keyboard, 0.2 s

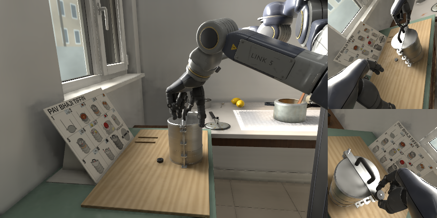R 81 238 908, -3 100 0, -97 -3 -25, 7, tips 6 31 125, 26 60 126, 7 45 70, -10 42 61, -22 41 56. L 58 182 595, 0 100 0, 58 0 -82, 84, tips 15 3 124, 23 -96 125, 7 -97 126, -10 -40 66, -21 -39 60. Base. Camera 429, -1 25 97, 100 5 0

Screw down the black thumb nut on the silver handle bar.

R> x7 thumb 3 0 -1 index -3 1 0
